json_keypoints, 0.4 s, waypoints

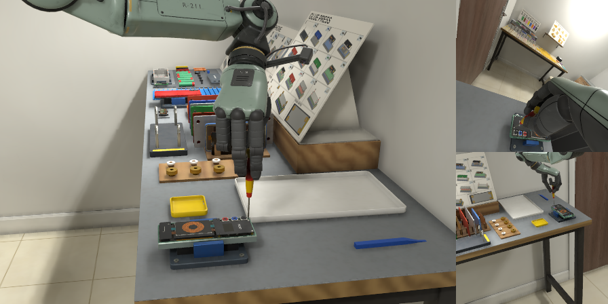R 640 -207 138, -6 -7 -100, -68 -72 9, 1, tips 21 44 149, 32 66 150, 8 63 150, -13 50 71. Base. Camera 245 -787 425, 49 80 -35, 85 -52 0
{"arm": {"points": [647.2, -198.0, 257.6, 647.3, -199.2, 137.1, 632.8, -214.5, 139.1], "thumb": [21.5, 44.4, 148.6], "index": [31.6, 66.5, 150.1], "middle": [8.2, 62.9, 149.5], "ring": [-13.5, 49.9, 71.3]}, "base": [0.0, 0.0, 0.000]}

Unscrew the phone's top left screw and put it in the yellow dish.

{"arm": {"points": [648.2, -198.5, 253.4, 647.8, -200.1, 133.0, 634.2, -214.6, 134.9], "thumb": [21.6, 48.7, 147.3], "index": [30.2, 61.7, 148.4], "middle": [8.3, 62.1, 149.1], "ring": [-13.5, 49.9, 71.4]}, "base": [0.0, 0.1, 0.000]}
